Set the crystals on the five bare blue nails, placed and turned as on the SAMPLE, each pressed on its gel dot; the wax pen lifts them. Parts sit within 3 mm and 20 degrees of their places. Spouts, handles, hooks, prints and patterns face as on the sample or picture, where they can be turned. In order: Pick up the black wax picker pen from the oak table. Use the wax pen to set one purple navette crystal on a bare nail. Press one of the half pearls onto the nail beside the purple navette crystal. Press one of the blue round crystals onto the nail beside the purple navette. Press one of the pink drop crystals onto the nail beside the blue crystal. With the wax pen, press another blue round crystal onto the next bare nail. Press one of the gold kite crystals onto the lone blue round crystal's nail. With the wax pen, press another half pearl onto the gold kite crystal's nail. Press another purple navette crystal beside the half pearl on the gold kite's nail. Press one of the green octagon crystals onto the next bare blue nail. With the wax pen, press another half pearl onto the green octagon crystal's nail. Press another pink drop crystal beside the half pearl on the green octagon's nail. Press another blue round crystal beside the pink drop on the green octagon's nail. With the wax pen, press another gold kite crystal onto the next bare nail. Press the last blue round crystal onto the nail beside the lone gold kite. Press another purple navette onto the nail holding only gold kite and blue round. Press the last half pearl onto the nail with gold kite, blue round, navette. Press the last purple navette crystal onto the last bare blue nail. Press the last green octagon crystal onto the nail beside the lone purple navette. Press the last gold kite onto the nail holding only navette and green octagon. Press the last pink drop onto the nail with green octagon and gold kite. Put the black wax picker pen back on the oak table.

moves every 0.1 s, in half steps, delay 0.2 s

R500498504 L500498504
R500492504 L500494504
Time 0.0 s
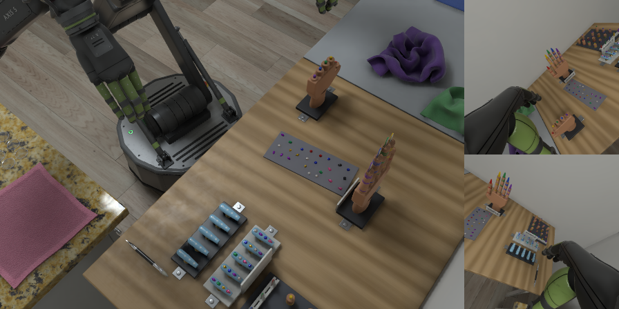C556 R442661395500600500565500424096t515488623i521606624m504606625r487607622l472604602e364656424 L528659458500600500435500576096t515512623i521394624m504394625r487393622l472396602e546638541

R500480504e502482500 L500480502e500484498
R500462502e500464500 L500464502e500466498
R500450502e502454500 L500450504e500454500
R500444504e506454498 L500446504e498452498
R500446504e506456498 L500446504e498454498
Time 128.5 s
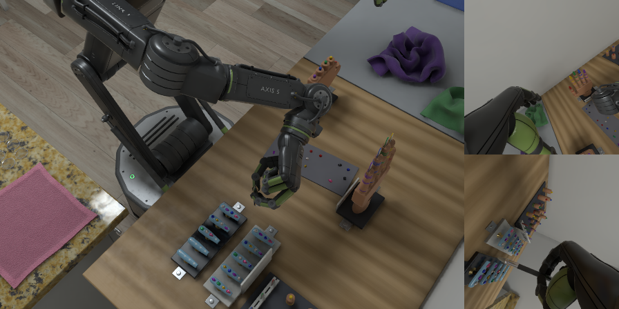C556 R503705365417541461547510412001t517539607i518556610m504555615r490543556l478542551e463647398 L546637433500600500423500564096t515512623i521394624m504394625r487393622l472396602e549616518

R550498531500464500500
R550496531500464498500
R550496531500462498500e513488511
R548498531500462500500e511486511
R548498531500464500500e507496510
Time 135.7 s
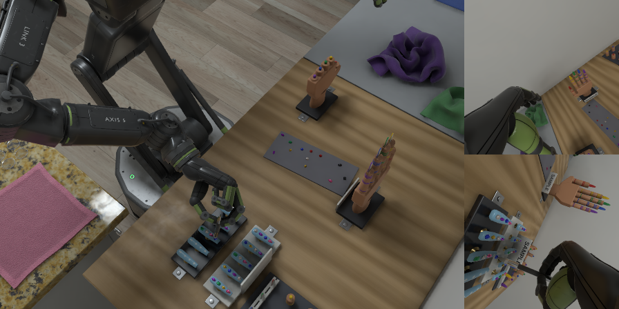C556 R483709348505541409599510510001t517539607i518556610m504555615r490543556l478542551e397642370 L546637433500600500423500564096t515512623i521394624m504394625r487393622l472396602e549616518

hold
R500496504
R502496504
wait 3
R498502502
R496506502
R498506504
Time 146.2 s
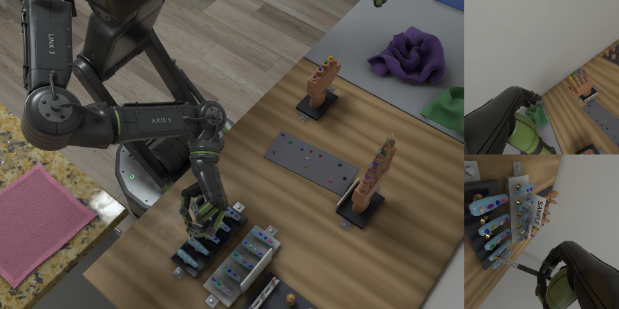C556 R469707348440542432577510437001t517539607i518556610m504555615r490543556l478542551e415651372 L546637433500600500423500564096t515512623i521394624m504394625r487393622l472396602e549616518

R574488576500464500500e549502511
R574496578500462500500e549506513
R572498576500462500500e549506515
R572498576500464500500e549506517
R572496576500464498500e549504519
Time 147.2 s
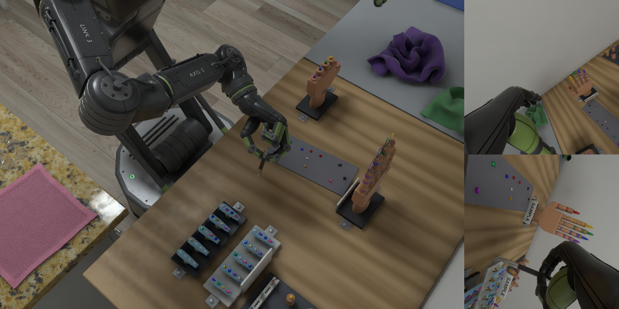C556 R508705385491541409599511495001t517539607i518556610m504555615r490543556l478542551e438651380 L546637433500600500423500563096t515512623i521394624m504394625r487393622l472396602e549616518

R568498574502462500500e539494524
R568500570502464498500
R559510563500466498500
R547526554500470500500
R530536536502474500500
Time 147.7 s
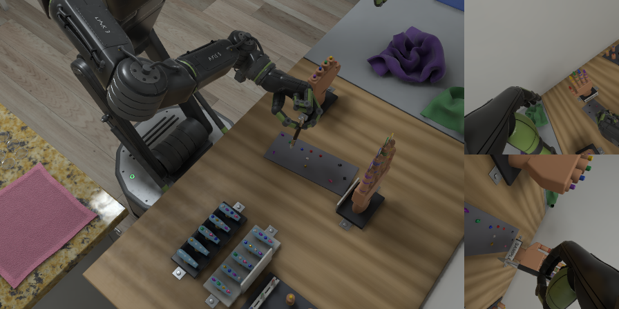C556 R530706406524541412595510531001t517539607i518556610m504555615r490543556l478542551e451651388 L546637433500600500423500564096t515512623i521394624m504394625r487393622l472396602e549616518

R515540521502480500500e504512508
R505534510500484500500e500510504
R500526504500488500500
R496514500
hold
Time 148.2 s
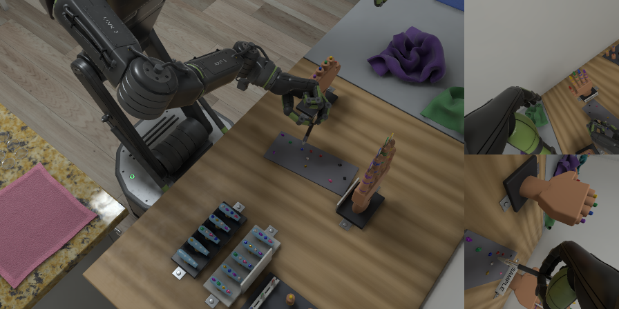C556 R536716412539541418588511547001t517539607i518556610m504555615r490543556l478542551e452655390 L546637433500600500423500564096t515512623i521394624m504394625r487393622l472396602e549616518

hold
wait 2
R498496498
R498496498500500498500
hold
hold
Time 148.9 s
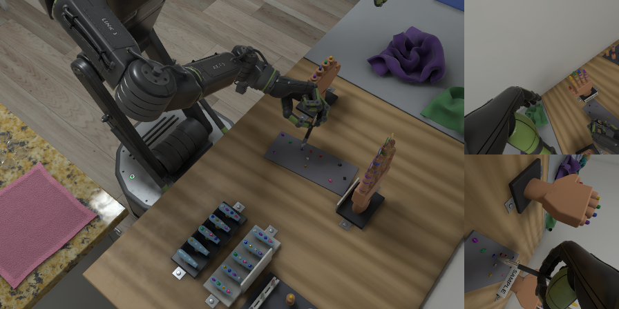C556 R535716412540541418587510548001t517539607i518556610m504555615r490543556l478542551e452655390 L546637433500600500423500563096t515512623i521394624m504394625r487393622l472396602e549616518

R498504500
R498510500
R496510502
R496506502
R498492500
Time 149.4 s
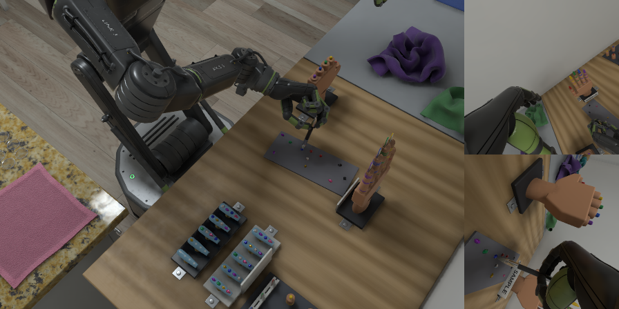C556 R535718412540541418587510547001t517539607i518556610m504555615r490543556l478542551e451656390 L546637433500600500423500563096t515512623i521394624m504394625r487393622l472396602e549616518

R498482500
R498482500
R498490500
hold
hold
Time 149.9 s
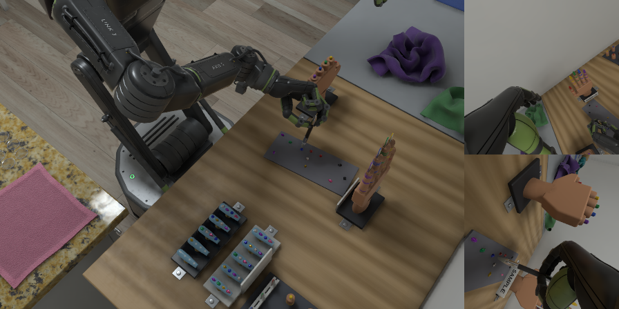C556 R535716412540541418587510548001t517539607i518556610m504555615r490543556l478542551e451655389 L546637433500600500423500563096t515512623i521394624m504394625r487393622l472396602e549616518

R498502500
R498504500
R498504500
hold
hold
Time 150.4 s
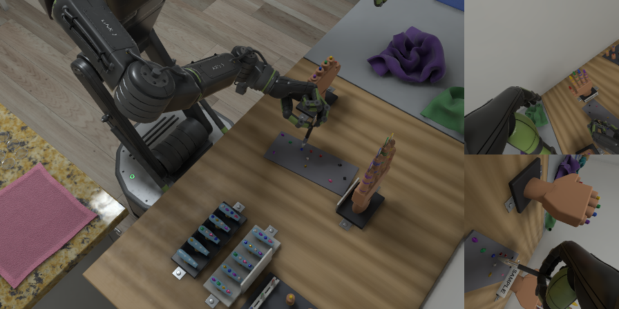C556 R535716412540541418587510548001t517539607i518556610m504555615r490543556l478542551e451656389 L546637433500600500423500564096t515512623i521394624m504394625r487393622l472396602e549616518

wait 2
R496500502
R496504502
R496508502
R498506500
R498492500
R496480500e504482496
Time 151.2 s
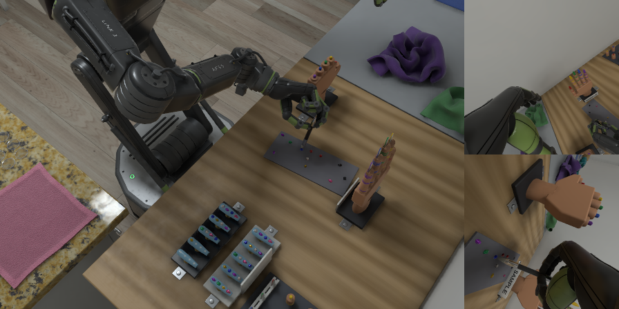C556 R535718412540541418587510548001t517539607i518556610m504555615r490543556l478542551e451657390 L546637433500600500423500563096t515512623i521394624m504394625r487393622l472396602e549616518

R498480500e504486498
Re502494500
hold
R498496500
R496492498
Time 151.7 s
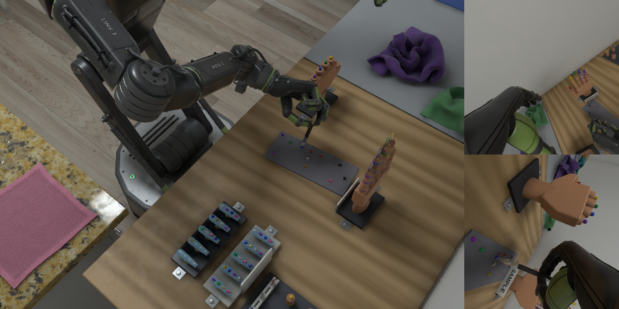C556 R535715412540541418587510548001t517539607i518556610m504555615r490543556l478542551e451655389 L546637433500600500423500564096t515512623i521394624m504394625r487393622l472396602e549616518

R492468492500502500500
R481444481500506500500
R460446456500510500500
R438464435500512500500e446470457
R426482422500514500500e436476457
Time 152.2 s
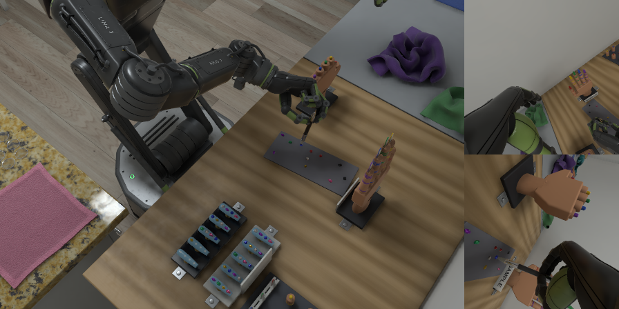C556 R532708409538541417589510545001t517539607i518556610m504555615r490543556l478542551e447650384 L546637433500600500423500563096t515512623i521394624m504394625r487393622l472396602e549616518

R424492420500516500500e430486462
R424498420498516500500e424488464
R424498422498514500500e424486470
R424498422500514500500e420486474
R426498422500514500500e417488478
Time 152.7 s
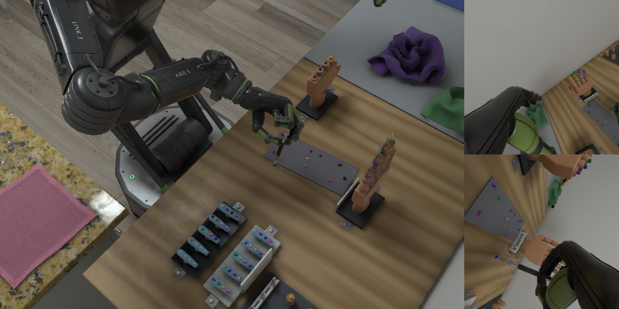C556 R512705388526541413594510533001t517539607i518556610m504555615r490543556l478542551e427644374 L546637433500600500423500564096t515512623i521394624m504394625r487393622l472396602e549616518

R424498422500516500500e417490484
R424498422498516500500e419484488
R426498424498514500500
R428498424500514500500
R432500430500514502500
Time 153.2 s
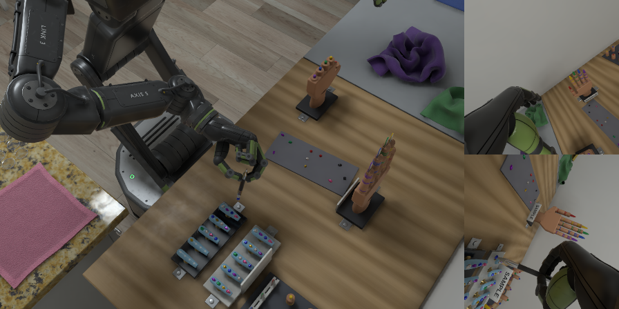C556 R491705366514541410597510520001t517539607i518556610m504555615r490543556l478542551e404641370 L546637433500600500423500564096t515512623i521394624m504394625r487393622l472396602e549616518

R441500437498512502500
R451504451498510500500
R460512462500508500500
R475516477500506500500
R485518489500504500500
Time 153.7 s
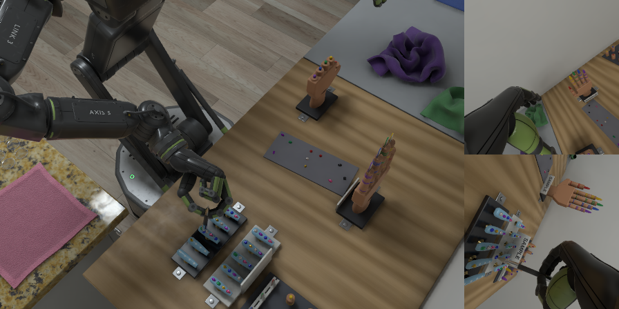C556 R475706349504541409599510509001t517539607i518556610m504555615r490543556l478542551e388640371 L546637433500600500423500563096t515512623i521394624m504394625r487393622l472396602e549616518

R496510496
hold
R500498504
hold
hold
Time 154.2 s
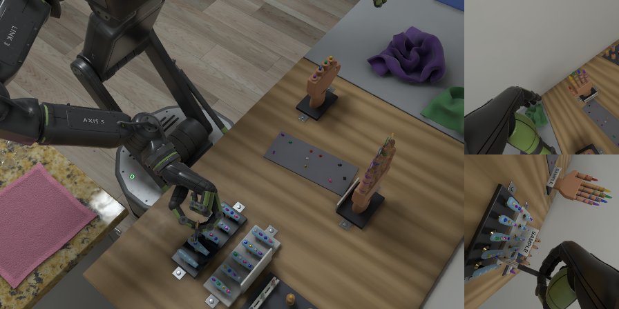C556 R472709346502541409599510507001t517539607i518556610m504555615r490543556l478542551e387641371 L546637433500600500423500563096t515512623i521394624m504394625r487393622l472396602e549616518

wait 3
R500496506
hold
R500498504
hold
hold
R500500502
R502504502
R502508502
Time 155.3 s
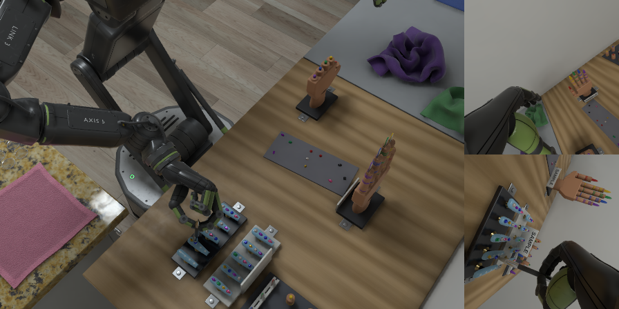C556 R473709346502541409599510507001t517539607i518556610m504555615r490543556l478542551e388641371 L546637433500600500423500564096t515512623i521394624m504394625r487393622l472396602e549616518

R500506502
R498502502
hold
hold
hold
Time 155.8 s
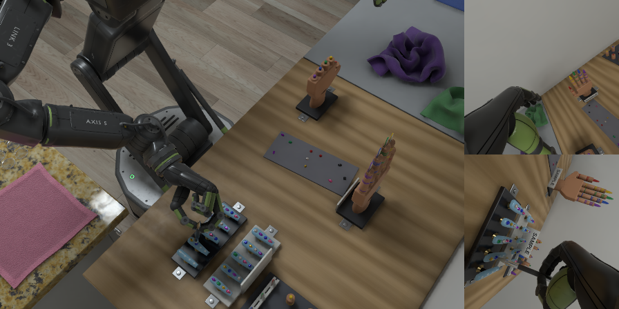C556 R473711346502541409599510507001t517539607i518556610m504555615r490543556l478542551e389642371 L546637433500600500423500563096t515512623i521394624m504394625r487393622l472396602e549616518

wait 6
R505482514500498500500
R515464527500492500500
R533462550500480500500
R546478574500470500500
R555488587498464500500
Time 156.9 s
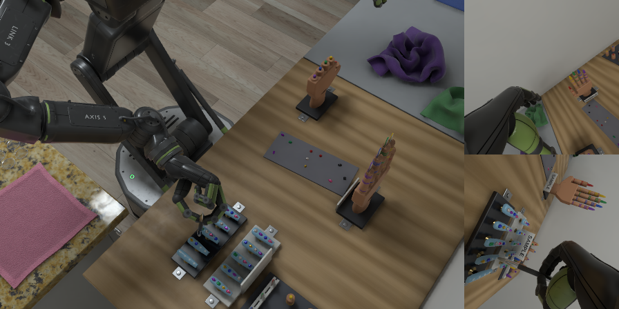C556 R477706352509542410598510514001t517539607i518556610m504555615r490543556l478542551e388641371 L546637433500600500423500564096t515512623i521394624m504394625r487393622l472396602e549616518

R557496587500462500500
R557498587500462500500e538502494
R555498585500462500500e544500496
R553498585500462500500e546502498
R553496585500464498500e544504498
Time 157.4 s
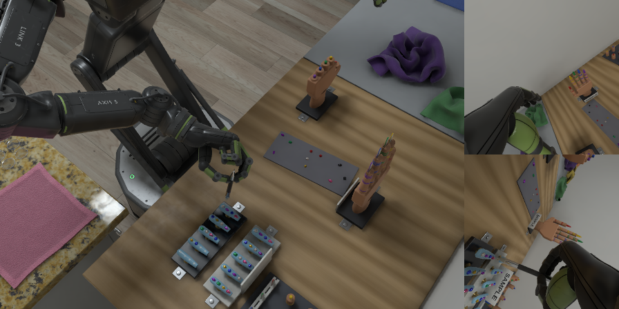C556 R493705375539541418588511547001t517539607i518556610m504555615r490543556l478542551e397642370 L546637433500600500423500563096t515512623i521394624m504394625r487393622l472396602e549616518

R553498585502464500500e548504499
R555496583502464500500e552502501
R555498583500464500500e554500501
R550500581500464500500e552506505
R544512572500466500500e544516508
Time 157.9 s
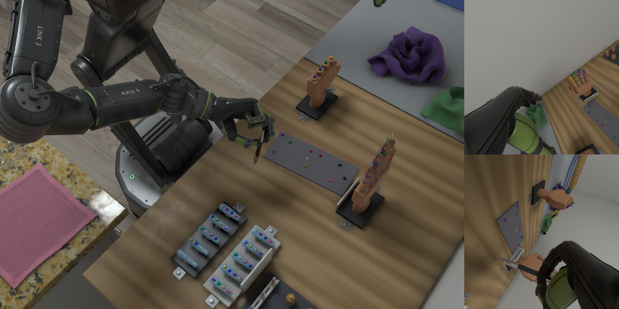C556 R509705398564541435567510573001t517539607i518556610m504555615r490543556l478542551e411643370 L546637433500600500423500563096t515512623i521394624m504394625r487393622l472396602e549616518

R535526558500470500500e539524510
R522536539500476498500e525528509
R511540523500480498500
R503534512500484500500
R498524506500490500500
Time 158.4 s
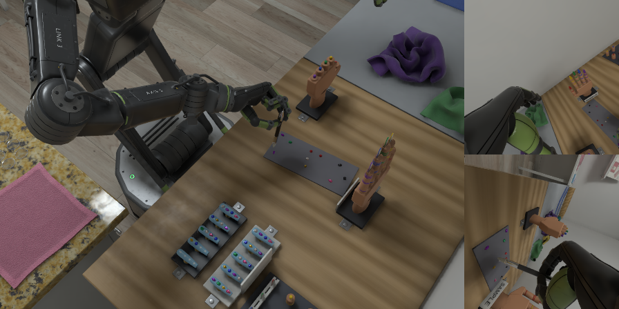C556 R518713412579541454546510588001t517539607i518556610m504555615r490543556l478542551e419649372 L546637433500600500423500563096t515512623i521394624m504394625r487393622l472396602e549616518

R498512500500496500500
hold
hold
R498498502
hold
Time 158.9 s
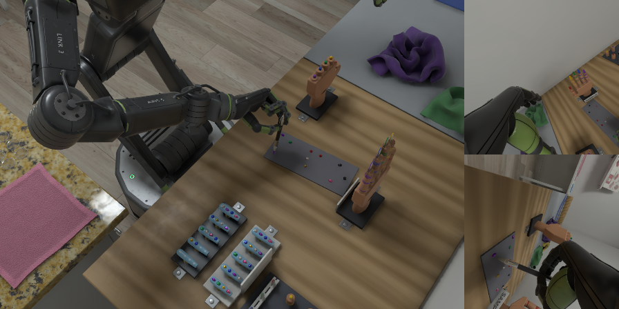C556 R518716413581541458542510590001t517539607i518556610m504555615r490543556l478542551e418652373 L546637433500600500423500563096t515512623i521394624m504394625r487393622l472396602e549616518

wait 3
R498498500
hold
hold
R498498502
hold
hold
R498502504
R498506504
R498508504
R498506502500498500500
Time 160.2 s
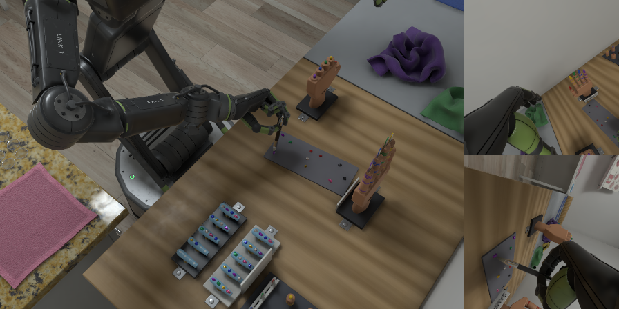C556 R518717413581541457542510590001t517539607i518556610m504555615r490543556l478542551e418653373 L546637433500600500423500564096t515512623i521394624m504394625r487393622l472396602e549616518

R498492502
R498480502
R500480502
hold
hold
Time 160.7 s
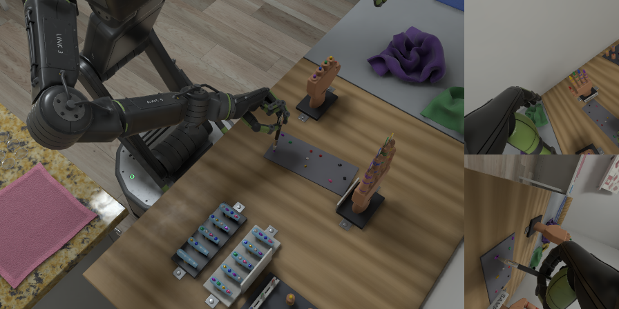C556 R518715413581541458541510590001t517539607i518556610m504555615r490543556l478542551e418652373 L546637433500600500423500563096t515512623i521394624m504394625r487393622l472396602e549616518

R498474496500506500500
R495454490500514500500
R489452481500524500500
R482462471500534500500
R478472463500538500500e500484498
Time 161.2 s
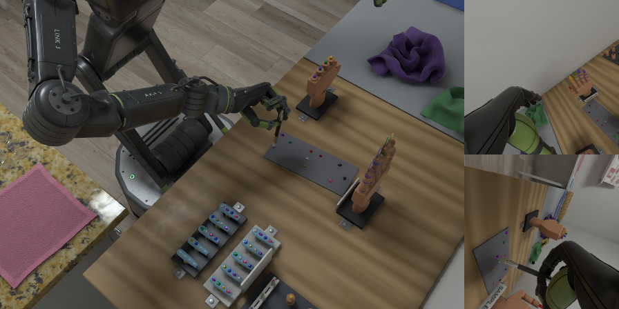C556 R517709411578541453548510587001t517539607i518556610m504555615r490543556l478542551e418648372 L546637433500600500423500563096t515512623i521394624m504394625r487393622l472396602e549616518

R474484459500538500500e498490498
R474492455500538500500e496502500
R473496453500536500500e494506500
R471498453498536500500e494510500
R471498453498538500500e500510502
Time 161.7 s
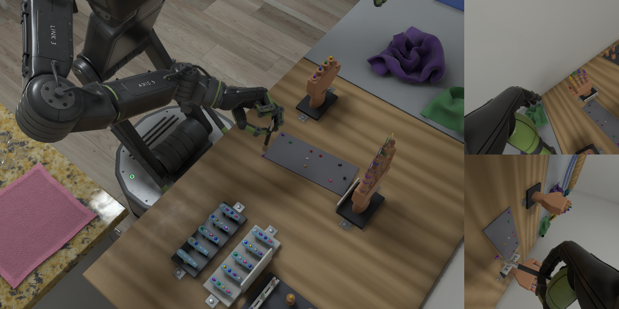C556 R510705399557542429575510566001t517539607i518556610m504555615r490543556l478542551e417644371 L546637433500600500423500564096t515512623i521394624m504394625r487393622l472396602e549616518

R472498455500538500500e502508502
R474496455500536498500e500510502
R471498453498538500500e504508502
R471498451498538500500
R471498453500538500500
